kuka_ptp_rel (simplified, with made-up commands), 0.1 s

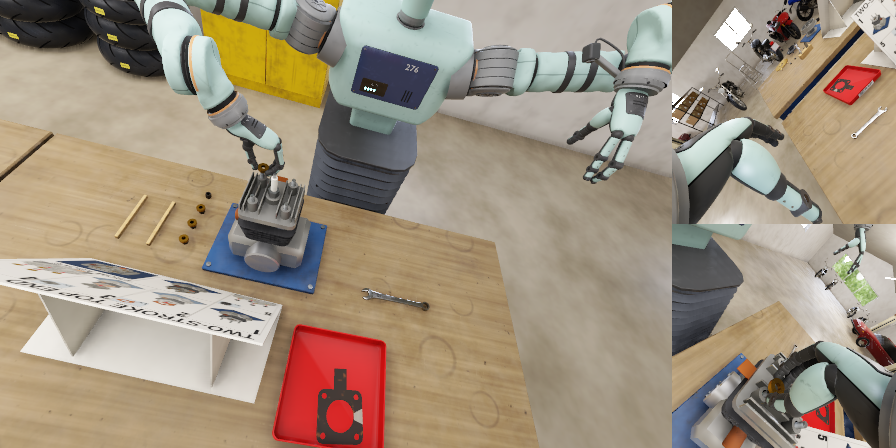R joints 96 87 -83 107 -65 73 100, 452 -230 237, 0 0 -100, 0 100 0, 15, tips 13 26 105, 20 54 105, 5 52 105. L joints 135 112 -88 127 -111 100 -167, 391 329 397, 0 0 -100, -100 0 0, 81, tips 13 10 103, 18 -89 104, 3 -90 105. Torso joints 212. Base. Camera 871 -115 665, -60 8 -79, -14 97 20

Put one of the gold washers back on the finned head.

R: PTP_REL {A1 -0.15, A2 -0.02, A3 -0.04, A4 -0.22, A5 0.02, A6 0.05, A7 -0.31}
R: GRIP(0.1)
